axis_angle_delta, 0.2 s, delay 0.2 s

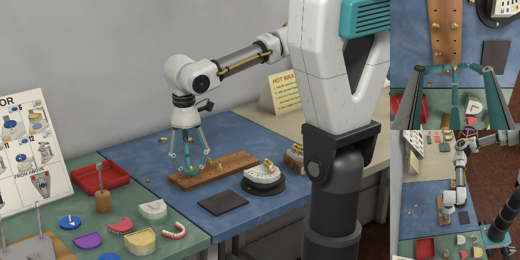R 498 24 50, 0 -6 -100, -88 48 -3, 7, tips 0 -14 199, 11 7 199, -3 2 199. Base. Camera -753 878 869, 74 -52 -42, -58 -82 -1

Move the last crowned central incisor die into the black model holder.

position: 0.0 0.4 -0.1; rotation: -0.82 0.57 0.04 0.2; gripper: 0.0; thumb: 0.0 0.7 -0.2; index: -0.7 -0.8 -0.3; middle: 0.4 -0.2 -0.2
base: 0.0 0.0 0.0
